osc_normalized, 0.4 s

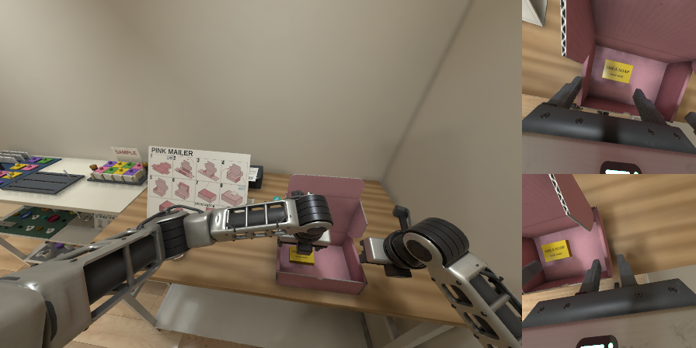R 434 -201 128, 37 4 -93, 11 -99 0, 30. L 434 -13 125, 31 3 -95, 11 -99 0, 92. Base. Camera 126 21 572, 80 20 -57, 24 -97 0

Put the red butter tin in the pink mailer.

[0.000, 0.000, 0.000, 0.000, 0.000, 0.000, 0.46, -0.428, 0.522, 0.140, 0.001, 0.007, -0.004, -0.67, 0.000, 0.000, 0.000]
